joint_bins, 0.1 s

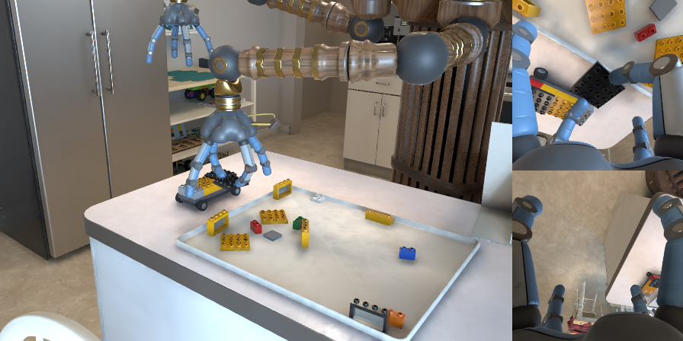R joints 51 106 -84 83 105 -98 -56, 751 -350 1231, 0 0 -100, 0 100 0, 195, tips 0 -110 179, 109 0 179, 0 109 179, -109 0 179. L joints 41 90 -94 83 89 -88 -31, 782 266 1008, -1 3 -100, -29 96 3, 52, tips 0 36 167, 116 0 177, 0 -36 167, -115 0 177. Torso joints 347. Base. Camera 1128 1309 1439, -35 -87 -35, -93 37 1

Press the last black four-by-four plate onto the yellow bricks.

128 128 128 128 128 128 128 255 128 128 128 128 128 128 128 128 128 128 128 128 118 127 130 120 127 126 139 49 128 128 128 128 128 128 128 128 128 128 128 128 128 128 128 128
